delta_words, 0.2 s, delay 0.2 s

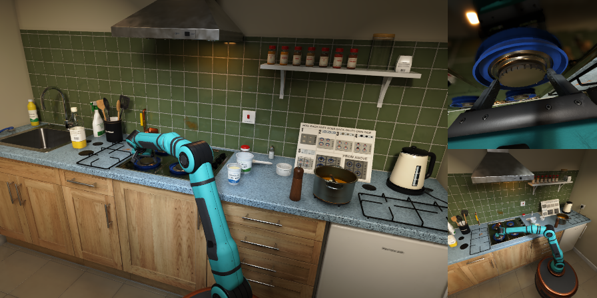R -453 702 1619, 7 79 60, -99 0 10, 98. Base. Camera 720, 1 36 93, 100 -3 0

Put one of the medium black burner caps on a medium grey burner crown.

R right 18 up 24 near 20 cw 2 B500500500
